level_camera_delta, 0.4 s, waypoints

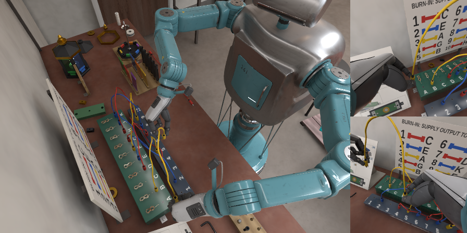R -52 680 383, 24 87 -43, -88 1 -47, 0, tips 14 37 124, 16 59 125, 7 45 63. L -7 676 158, -28 87 42, 83 -1 56, 1, tips 15 -35 124, 16 -57 126, 7 -45 64. Base. Camera 890, -1 83 56, 100 2 0

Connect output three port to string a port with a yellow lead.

R509581450485500493499t501512496i501488496m500500500 L466565514513500510499t502491497i501510496m500500500
